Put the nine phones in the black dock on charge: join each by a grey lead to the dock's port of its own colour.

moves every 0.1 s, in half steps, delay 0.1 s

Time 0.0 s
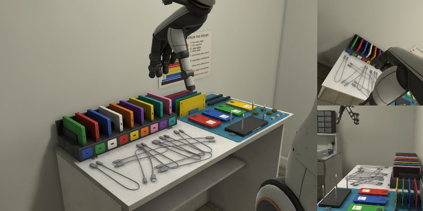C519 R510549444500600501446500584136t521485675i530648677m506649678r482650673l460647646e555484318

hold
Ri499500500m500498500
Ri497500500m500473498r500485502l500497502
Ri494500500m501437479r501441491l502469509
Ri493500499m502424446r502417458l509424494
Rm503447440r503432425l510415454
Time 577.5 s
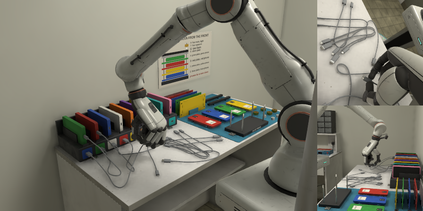C519 R486629499463593504588536469000t525552654i526581656m509564590r486561580l469559573e548502452

R494482500503484532500t501506498i501494497l501501499
R492482499506484531500
R492484497508482529500
R492484499512482527500
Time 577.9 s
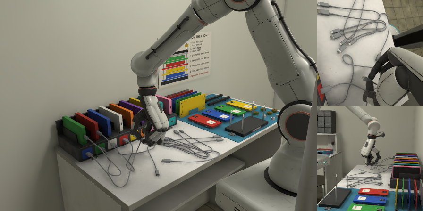C519 R482625499442582500580557481000t524552654i526581656m509564590r486561579l469560572e558495448

R492484499514482527500
R490484499516480525500
R490486501516480523500
R488484499516480523500
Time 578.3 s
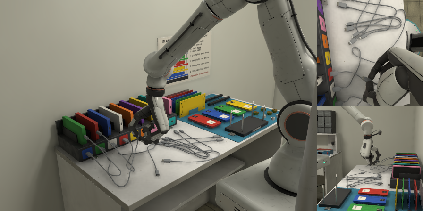C519 R479621499427569498569573499000t524552654i526581656m509564589r486561579l469560572e565491443

R486484497516480525500
R482482499512480525500
R480482500508480525500
R480484500500480524500
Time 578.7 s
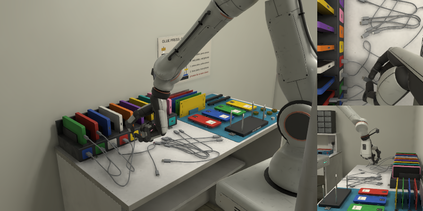C519 R474617498417555493553583517000t524552654i526581656m509564589r486561579l469560572e570488440

R482486501494478524500
R482490503488478525500
R484494503486478527500
R488496503484480529500
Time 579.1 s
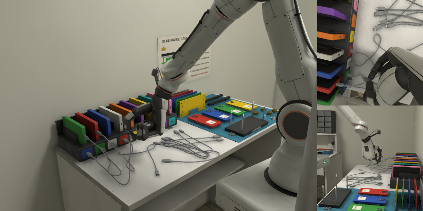C519 R469614498411539477535592519000t524552654i526581656m509564589r486561579l469560572e570490444

R494498504484482529500
R496498504488486527500
R498498504492490521500
hold
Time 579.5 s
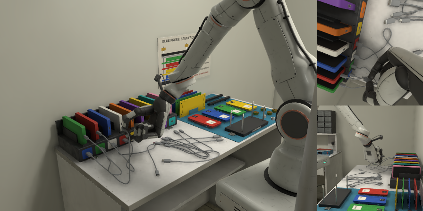C519 R468613498409519464515598513000t524552654i526581656m509564589r486561579l469560572e567494454

R502498500498498506500t501505498m500500499
Rt501503499i500496499
Rt501502499i500497499m500499502r500499501l501499502
Rm500499503r500499502
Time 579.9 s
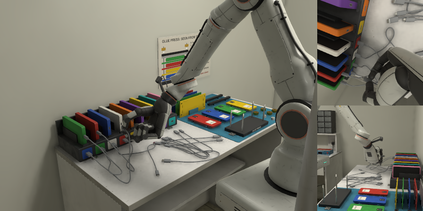C519 R468613498408515462511599512000t525552654i526581657m509564589r486561579l469560572e566496457

Rm500499504r500499503l501499503
R502498496t500503499
hold
hold
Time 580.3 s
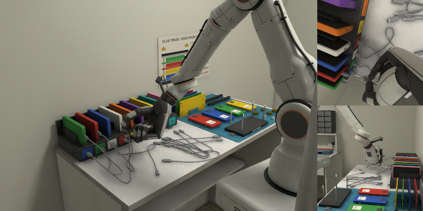C519 R468613498408515462511599512000t524552654i526581657m509563593r486560583l469558575e566495457

hold
R489500511
R478504524498498500500
R471510534498496502500
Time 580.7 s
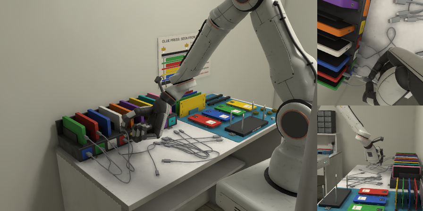C519 R466613500409515462511599512000t524552654i526581657m509563593r486560583l469558575e566496457

R471516536498496502500t501504498i501496498
R473518532498498502500t501505498m500501499r500500499l500500499
R478518526498500502500i501495497m500501497r499501498l500500498
R486514519i501496498r499501497l500501498
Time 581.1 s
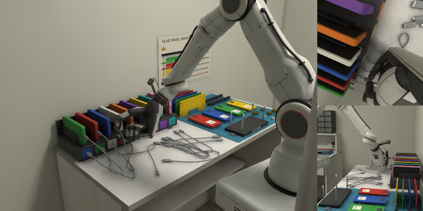C519 R459617507410513459510599510000t524552654i526581657m509563592r486560582l469558575e561502465

R491510511500500500500t501503499
R498504506i500497499r500500499
Rm500500501r500500501l501499501
R502496500
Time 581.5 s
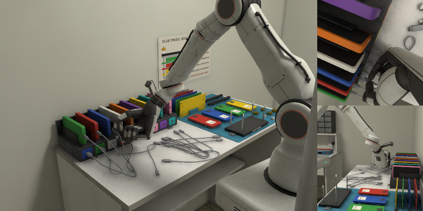C519 R457619509410513459510599510000t524552654i526581657m509564590r485561580l469559573e558506468

Rm500499502r500499501
hold
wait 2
R502496500
hold
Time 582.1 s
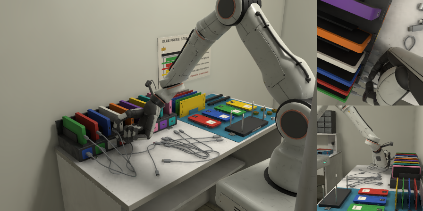C519 R457619509410513459510599510000t524552654i526581657m509563592r486560582l469558574e558506468

R502498500
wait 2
R498498504500498500500t500505498i501495497
R491500509498496502500m500501499r500501499l500501499
R491500511498496502500i501494497m500501498r500501498
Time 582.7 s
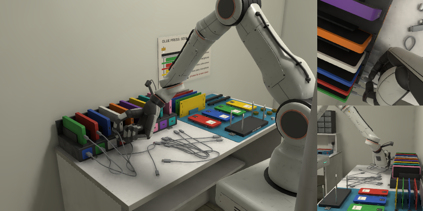C519 R457619510410513459510599510000t524552654i526581657m509563592r486560582l469558574e558506468

R493502507t501506498m500501498
R498498502500498500500i501495498l501500499
Ri501494498m500500499r500501499
Rt501505498i501495498
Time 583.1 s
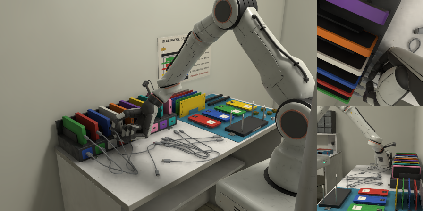C519 R455619511411512457509599509000t524552654i526580656m509564590r486561580l469559573e557509470

hold
hold
R500500500498504502500
R498502500494508504500
